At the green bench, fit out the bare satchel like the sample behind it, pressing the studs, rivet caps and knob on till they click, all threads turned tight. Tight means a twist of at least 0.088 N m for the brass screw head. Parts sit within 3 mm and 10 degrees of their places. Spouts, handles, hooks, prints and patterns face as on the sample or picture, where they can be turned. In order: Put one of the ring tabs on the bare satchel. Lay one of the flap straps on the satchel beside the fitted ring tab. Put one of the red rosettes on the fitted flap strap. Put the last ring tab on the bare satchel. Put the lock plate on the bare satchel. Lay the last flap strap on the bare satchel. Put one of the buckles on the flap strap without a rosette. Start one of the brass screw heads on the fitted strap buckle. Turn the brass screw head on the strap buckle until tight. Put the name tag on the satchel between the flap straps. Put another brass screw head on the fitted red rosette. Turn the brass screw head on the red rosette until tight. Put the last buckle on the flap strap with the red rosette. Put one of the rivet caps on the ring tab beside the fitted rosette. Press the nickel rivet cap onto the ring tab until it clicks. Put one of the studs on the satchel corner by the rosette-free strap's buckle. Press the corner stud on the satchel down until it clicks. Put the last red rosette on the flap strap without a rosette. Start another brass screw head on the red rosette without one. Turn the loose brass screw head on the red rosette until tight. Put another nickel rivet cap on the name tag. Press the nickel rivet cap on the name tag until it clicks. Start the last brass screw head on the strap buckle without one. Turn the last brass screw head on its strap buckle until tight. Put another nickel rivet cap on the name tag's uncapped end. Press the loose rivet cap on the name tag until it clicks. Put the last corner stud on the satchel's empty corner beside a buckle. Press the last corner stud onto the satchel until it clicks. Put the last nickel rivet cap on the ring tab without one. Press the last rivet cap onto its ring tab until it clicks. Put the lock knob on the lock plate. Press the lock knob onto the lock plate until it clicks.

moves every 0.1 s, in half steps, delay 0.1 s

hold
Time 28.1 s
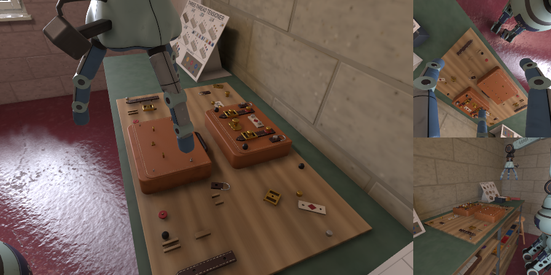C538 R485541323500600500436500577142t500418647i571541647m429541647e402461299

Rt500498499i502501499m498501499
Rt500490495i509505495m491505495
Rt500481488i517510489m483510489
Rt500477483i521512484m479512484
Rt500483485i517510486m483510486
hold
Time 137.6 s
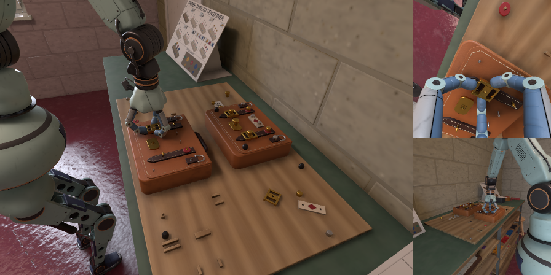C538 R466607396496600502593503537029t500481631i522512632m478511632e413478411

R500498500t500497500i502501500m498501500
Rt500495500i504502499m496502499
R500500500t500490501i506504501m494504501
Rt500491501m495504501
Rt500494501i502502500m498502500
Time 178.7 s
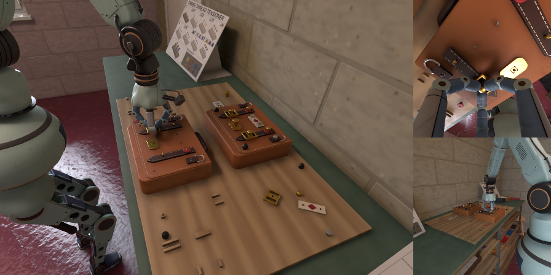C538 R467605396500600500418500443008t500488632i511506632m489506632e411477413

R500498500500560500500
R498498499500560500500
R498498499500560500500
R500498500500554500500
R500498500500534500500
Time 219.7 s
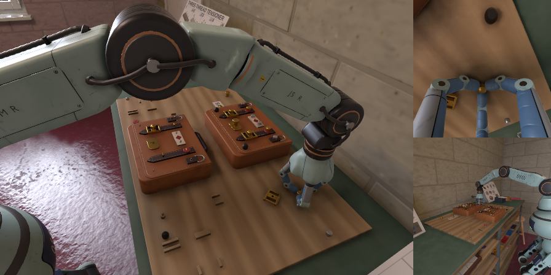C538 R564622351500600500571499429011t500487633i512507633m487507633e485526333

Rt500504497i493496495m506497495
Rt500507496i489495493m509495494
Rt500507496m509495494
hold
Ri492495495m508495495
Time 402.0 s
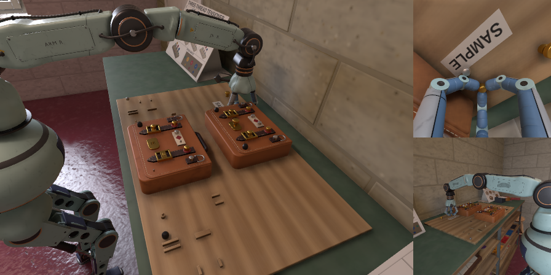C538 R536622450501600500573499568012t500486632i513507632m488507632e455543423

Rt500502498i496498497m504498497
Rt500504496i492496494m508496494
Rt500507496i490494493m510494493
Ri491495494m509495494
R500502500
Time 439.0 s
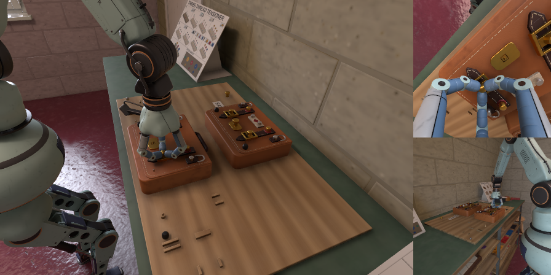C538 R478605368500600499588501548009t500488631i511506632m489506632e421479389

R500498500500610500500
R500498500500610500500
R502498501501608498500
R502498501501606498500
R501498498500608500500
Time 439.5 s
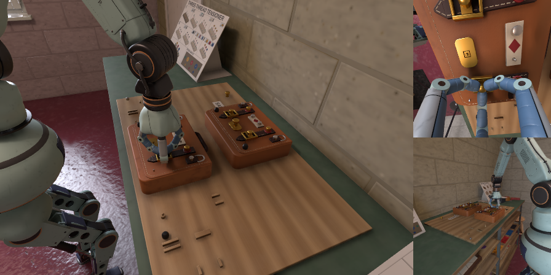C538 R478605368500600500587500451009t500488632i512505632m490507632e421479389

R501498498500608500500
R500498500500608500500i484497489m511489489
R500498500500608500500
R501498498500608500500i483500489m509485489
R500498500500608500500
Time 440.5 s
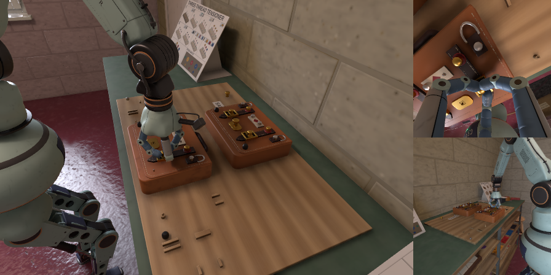C538 R479605368499600500418499442007t500489631i509497629m495514631e421479389

R495498504500610500500t500510495i486510495m505475488
R495498504500602500500t500510495i487501492m507484491
R495500504500564500500
R497500505t500511494i486500491m504485493
R497500505499504502500
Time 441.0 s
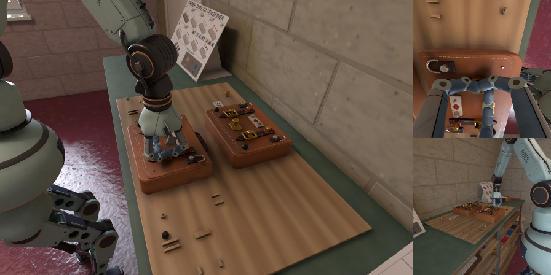C538 R479605368500600500401500517004t500490630i508496630m503512628e421479389

hold
Ri485500490m503485493
Ri486498490m504486493
R497500505t500506496i490501494m500489496
R497498505t500498499i500506499m490495501
Rt500492501i507510502m482499504
Rt500492502i508511503m480501505
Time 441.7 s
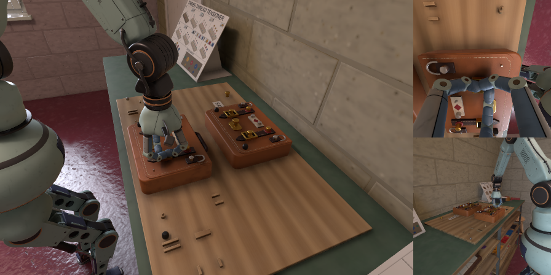C538 R478604368499600500402500518006t500489631i510497630m503511628e421479389

Rt500494502i507510503m479501506
Ri503506501m484500504
Rt500499500i500503500m495498501
Rm501498500
Rm504498499
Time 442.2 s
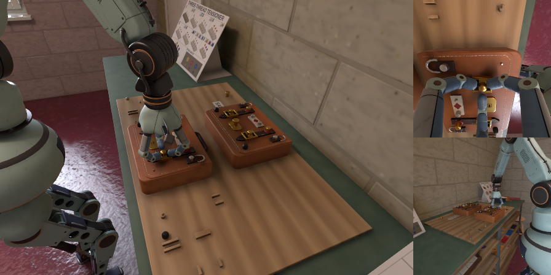C538 R478604368499600500402499518024t500481633i516510633m480511633e421479389

hold
R500500500500498500500i499499500
R500500500500494500500t500503499i497498498m503498498
R500500500500484500500t500501500i499499500m501500500
R500502500500468500500
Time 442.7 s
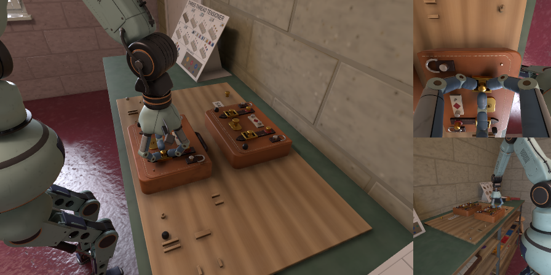C538 R478604368499600500401499514019t500483632i515509632m485509632e421479389

R500502500500452500500
R500500500500428500500i501500500
R500500500500406500500
R500502500500398500500
R500502500500396500500
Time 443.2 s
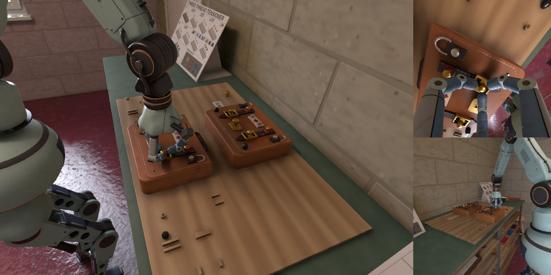C538 R478604368500600499408499461019t500482633i515509632m485509632e421479389

R500500500500396500500
R500500500500396500500
R500500500502396501500
R500502500502404501500
R500502500500440500500
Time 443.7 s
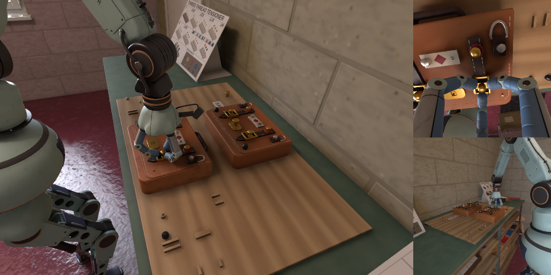C538 R478605368500600500480500402020t500482633i516509632m485509632e421479389

R500500500500476500500
R500498500500496500500
R500500500
Rt500505500i496498500m504497500
R500500500500504500500
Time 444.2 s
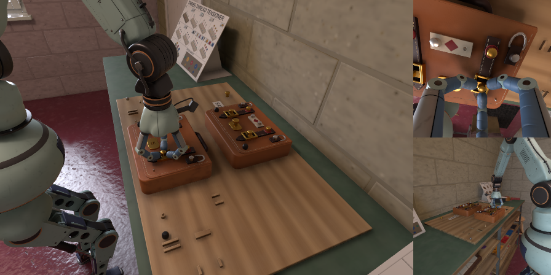C538 R478605368500600500507500400019t500482633i516509632m485509632e421479389

R500500500500508500500t500505500i496498500m504497500
R500500500500512500500t500499500i496498500m502499500
R500500500500516500500i498499500m500500499
R500500500500526500500t500507495i491495493m510494493
R500500500500536500500t500514490i483491485m518490485
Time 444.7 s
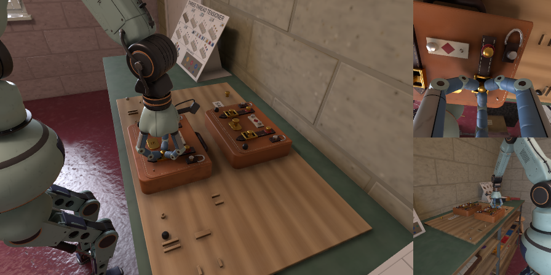C538 R478605368500600500493500400011t500486632i511506633m488507632e421479389

R500500500500546500500t500514491
R500500500500554500500t500512492m516490486
R500500500500560500500m516489486
R500500500500560500500
R500500500500560500500m515488486
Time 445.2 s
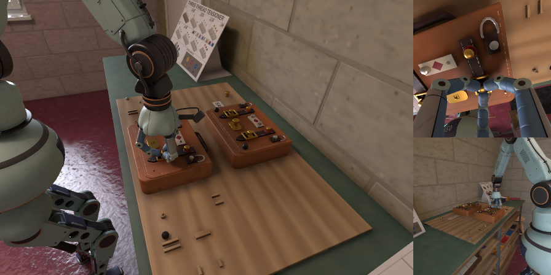C538 R478605368499600500446500416009t500488632i512505632m490508632e421479389

R501500498500560500500
R501500498500560500500
R500500500500560500500t500514490i480493484m516485484
R500500500500560500500t500515488i477493481m517483481
R500500500500560500500t500515489i478495482m516483482
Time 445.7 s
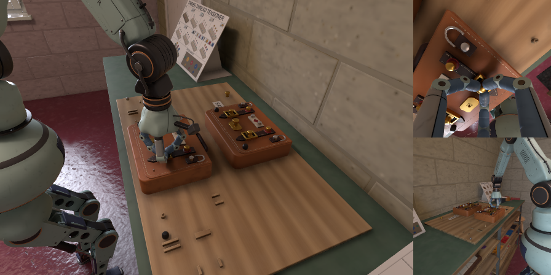C538 R478605368500600500412500452009t500488632i513502632m492510632e421479389

R500500500500560500500i476495482m516482481
R500500500500558500500t500516487i474495479m518480478
R500500500500544500500i474496479m517478478
R499500502500528500500i474498479
R499500502500520500500i473499479m516476478
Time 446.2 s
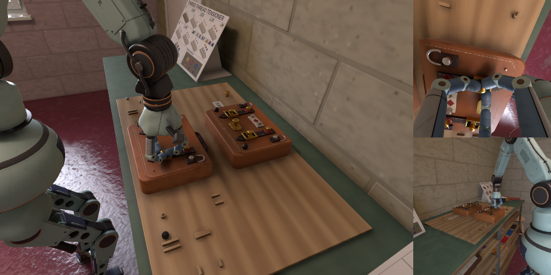C538 R478605368499600500400499500010t500488631i513500631m494513631e421479389

R499498502500520500500
R499498502500520500500i473500479m515475477
R499498502500518500500
R499498502498512499500t501516487i473502480m514473477
hold
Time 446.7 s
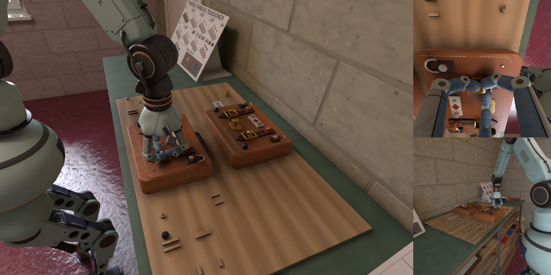C538 R478605368499600500401499516009t500488631i512499631m494513631e421479389

Rt501516487i473504480m513472477
hold
R500500500t501516487i472505480m513471477
hold
Rt501516487i472506480m512470476
hold
R500500500500500500500t501517487i472508480m512469476
Rt501517487
Rt501516486m512469475
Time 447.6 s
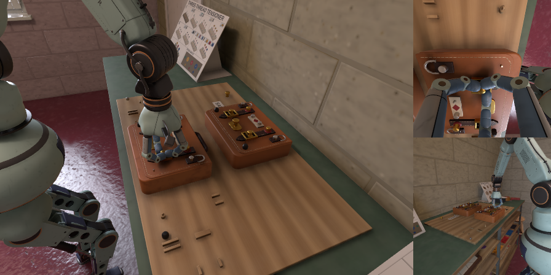C538 R478605368499600500401499516009t500489632i511499631m493513632e421479389

Rt501516486
Rt501516487i473506480m513470475
R499500502500496500500t501508494i485502491m509483489
R499500504500490500500t500499500i501500500m501500500
R499500504501476498500t500498500i502501500m498501500
R499500504499460497500t500496500i504503500m496503500
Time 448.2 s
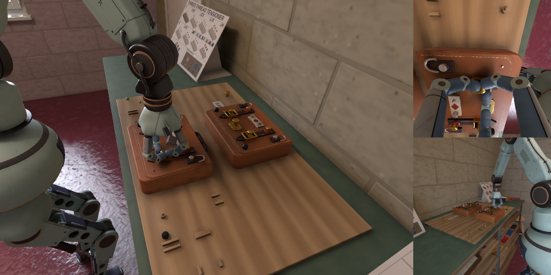C538 R478605368499600500401499510010t500488632i512499632m493513632e421479389

R499500502498440499500t500495500i505506500m493501500
R500500500500424500500t500495501i505507501m494497501
R500500500500414500500t500498501i502508501m495496501
R500500500500412500500i499505501m497496501
R500500500500412500500
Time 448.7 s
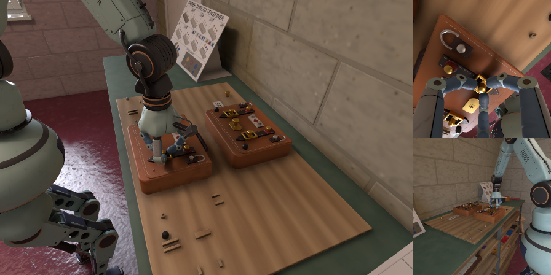C538 R478605368500600500414500448021t500482633i517508632m486511632e421479389

R500500500500412500500
R500500500500412500500m500499500
R500500500500412500500
R500500500500434500500
R500500500500472500500
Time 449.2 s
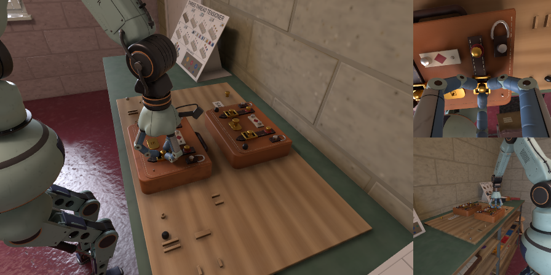C538 R478605368500600500478500402020t500482633i516509633m485509633e421479389

hold
hold
R500500500500504500500t500505500i495498500m504497500
R500500500500508500500
R500500500500512500500t500505500i495497500m504497500
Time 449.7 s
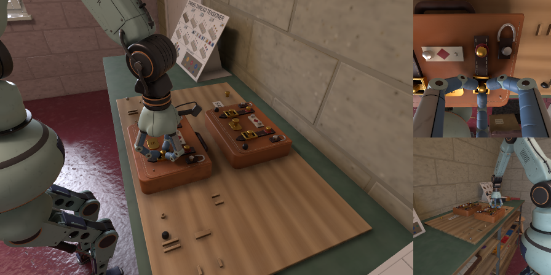C538 R478605368500600500482500402013t500486633i513508633m487507633e421479389

R500500500500516500500t500499500i496497500m505497500
R500500500500524500500t500503498i495497497m505497497
R500500500500536500500t500510492i486493488m514492488
R500500500500548500500t500517487i479489479m520488479
R500500500500556500500t500518486i478488477m522487477
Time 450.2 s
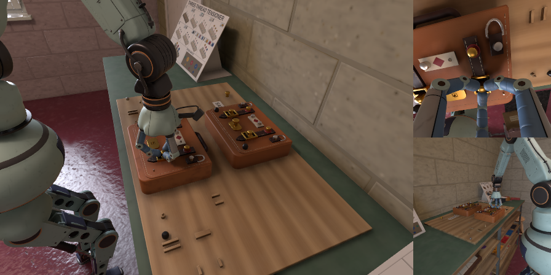C538 R478605368500600500455500411009t500488631i511505632m490507632e421479389

R500498500500558500500t500516488i478489479
R500498500500560500500i477489479m520485479
R501498498500560500500m519484479
R501498498500556500500i475491478m518483479
R501498498500542500500
